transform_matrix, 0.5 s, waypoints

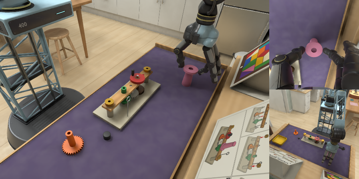R 855 166 902, 1 0 -100, 100 -8 1, 57, tips 0 -41 176, 30 99 175, 0 39 178, -30 101 174. Camera 934 -464 1277, -35 67 -65, 87 49 4
matrix: 0.079 0.997 0.007 0.855 0.997 -0.079 -0.001 0.166 0.000 0.007 -1.000 0.902; gripper: 0.057; thumb: 0.000 -0.041 0.176; index: 0.030 0.099 0.175; middle: 0.000 0.039 0.178; ring: -0.030 0.101 0.174

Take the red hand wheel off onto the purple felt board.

matrix: 0.082 0.997 0.011 0.855 0.997 -0.082 0.000 0.165 0.001 0.011 -1.000 0.902; gripper: 0.067; thumb: 0.000 -0.046 0.176; index: 0.030 0.121 0.160; middle: 0.000 0.044 0.178; ring: -0.030 0.123 0.159
